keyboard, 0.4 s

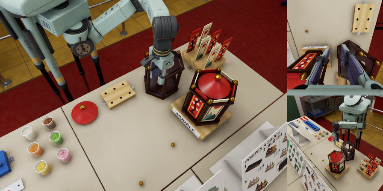R 73 638 512, 1 100 -1, -56 1 83, 34. Base. Camera 902, 1 84 55, 100 -2 0

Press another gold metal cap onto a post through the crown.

> a12 f31 s64
